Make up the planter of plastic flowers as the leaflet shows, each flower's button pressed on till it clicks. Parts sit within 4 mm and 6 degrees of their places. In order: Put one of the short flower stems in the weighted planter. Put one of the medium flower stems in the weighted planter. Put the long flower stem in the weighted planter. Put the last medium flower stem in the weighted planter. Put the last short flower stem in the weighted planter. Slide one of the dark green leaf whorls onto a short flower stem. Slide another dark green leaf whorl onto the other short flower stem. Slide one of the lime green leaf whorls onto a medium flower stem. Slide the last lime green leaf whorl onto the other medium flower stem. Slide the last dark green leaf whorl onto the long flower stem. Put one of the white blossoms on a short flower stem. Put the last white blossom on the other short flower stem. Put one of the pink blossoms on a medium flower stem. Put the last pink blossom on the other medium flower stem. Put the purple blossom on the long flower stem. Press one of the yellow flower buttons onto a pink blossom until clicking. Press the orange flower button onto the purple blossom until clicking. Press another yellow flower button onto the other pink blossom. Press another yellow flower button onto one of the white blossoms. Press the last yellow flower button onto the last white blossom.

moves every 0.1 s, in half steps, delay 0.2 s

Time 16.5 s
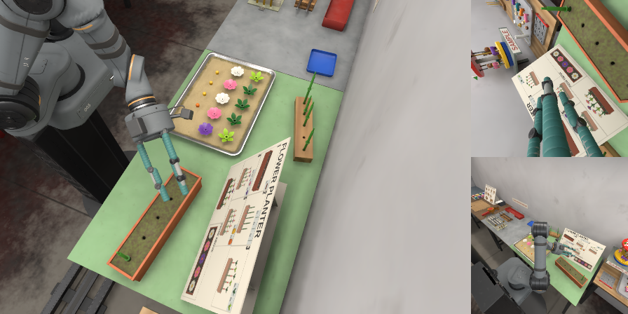C562 R471660317542550424435575513044e417570366

R589466563501462498500
R587466562500462500500
R587464562500462500500
R587466562500462500500
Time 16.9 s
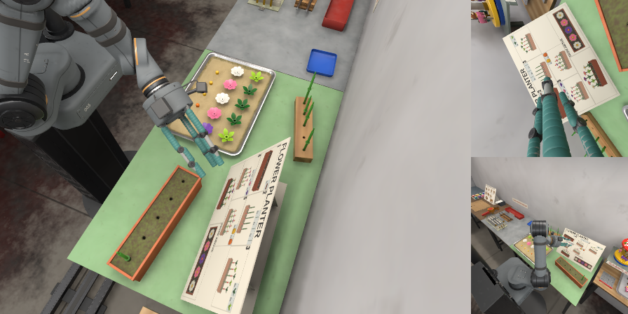C562 R491653331561550438434575495044e416566366

R586466564501462498500
R588466565501462498500
R584468563501462498500
R575476556501466498500
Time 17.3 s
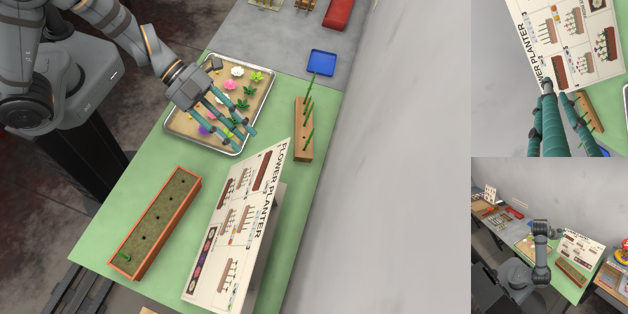C562 R510646345576550458438575477044e417564364

R565484549500470500500
R556502540500474500500
R550524534503478499500
R546554533503480499500
